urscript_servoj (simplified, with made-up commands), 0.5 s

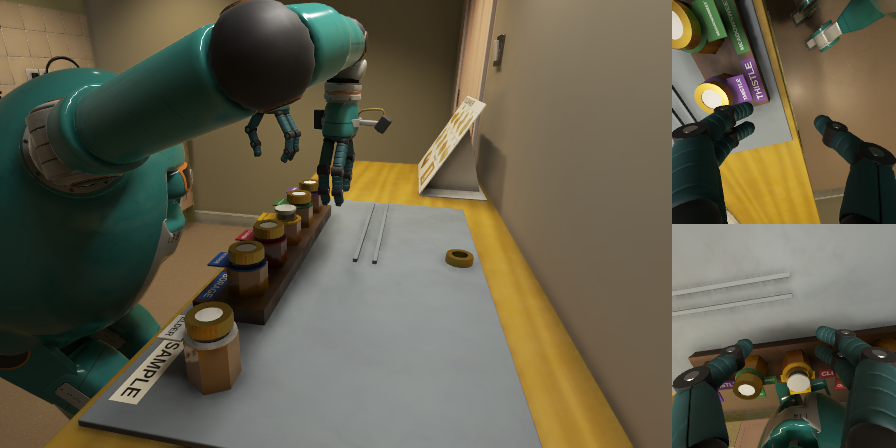R joints 129 71 -77 112 -68 94 6, 452 -156 135, -1 0 -100, -44 -90 1, 67, tips 0 -43 146, 12 42 146, -12 42 147. L joints 124 62 -59 127 -63 100 -121, 344 98 152, 0 1 -100, -78 62 0, 65, tips 0 42 145, 12 -40 146, -12 -40 146. Torso joints 376. Base. Camera 323 -823 330, 17 92 -36, 98 -17 2
right: servoj([2.2436, 1.2390, -1.3463, 1.9495, -1.1914, 1.6431, 0.1089])
right: rq_move(119)
right: set_thumb([0.000, -0.043, 0.146])
right: set_index([0.012, 0.042, 0.146])
right: set_middle([-0.012, 0.042, 0.147])
left: servoj([2.1652, 1.0792, -1.0222, 2.2235, -1.1046, 1.7461, -2.1051])
left: rq_move(124)
left: set_thumb([0.000, 0.042, 0.145])
left: set_index([0.012, -0.040, 0.146])
left: set_middle([-0.012, -0.040, 0.146])
set_torso([0.376])
set_base([0.000, 0.000, 0.0000])

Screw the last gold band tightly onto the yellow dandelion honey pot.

right: servoj([2.1094, 1.0690, -1.3205, 1.4192, -1.3649, 1.6891, -1.0743])
right: rq_move(117)
left: servoj([2.1628, 1.0794, -1.0231, 2.2240, -1.1060, 1.7447, -2.1058])
left: rq_move(123)
set_base([0.000, 0.000, 0.0002])
